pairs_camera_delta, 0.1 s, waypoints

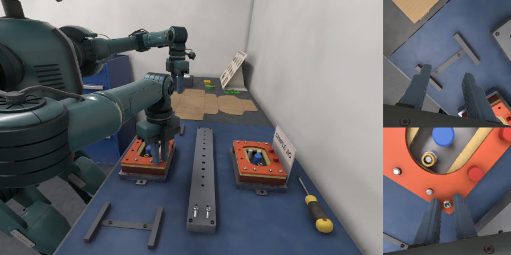R -90 88 573, -5 90 43, 71 -27 65, 18. L -62 -163 855, -4 90 43, 54 39 -75, 42. Base. Camera 1202, 4 -90 -43

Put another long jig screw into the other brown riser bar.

R: position x=+0 y=+0 z=+0 rotation rx=+0.0 ry=+0.1 rz=+0.0 grip=+1 | L: position x=+1 y=+0 z=-1 rotation rx=+0.1 ry=-0.3 rz=-0.2 | base forward=+0 left=+0 turn_left=+0.0
